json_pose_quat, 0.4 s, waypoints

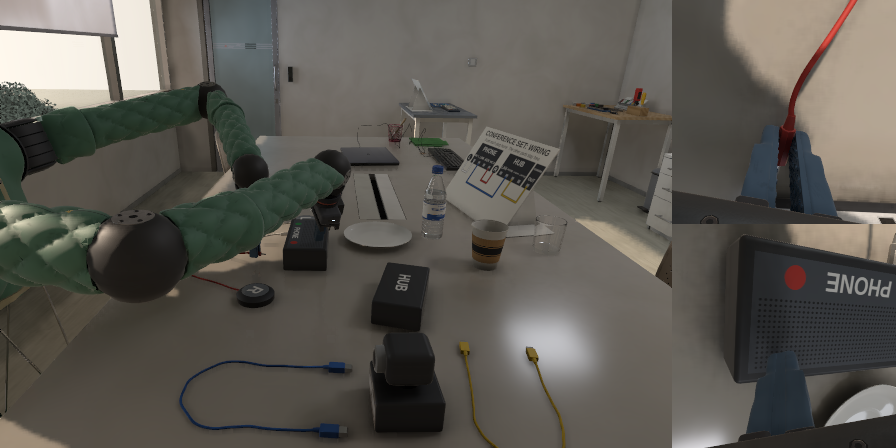R 823 173 87, -14 40 -91, -30 85 42, 0. L 659 187 36, 0 0 -100, 18 98 0, 10. Base. Camera 858 -871 516, 1 93 -36, 100 0 1
{"right": {"position": [0.823, 0.173, 0.087], "rotation": [0.037, 0.165, -0.962, -0.213], "gripper": 0.000}, "left": {"position": [0.659, 0.187, 0.036], "rotation": [0.000, 0.092, 0.996, 0.000], "gripper": 0.010}, "base": [0.000, 0.000, 0.000]}

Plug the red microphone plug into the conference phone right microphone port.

{"right": {"position": [0.822, 0.172, 0.067], "rotation": [0.035, 0.165, -0.962, -0.214]}, "left": {"position": [0.687, 0.181, 0.034], "rotation": [0.002, 0.012, 1.000, 0.002], "gripper": 0.000}}
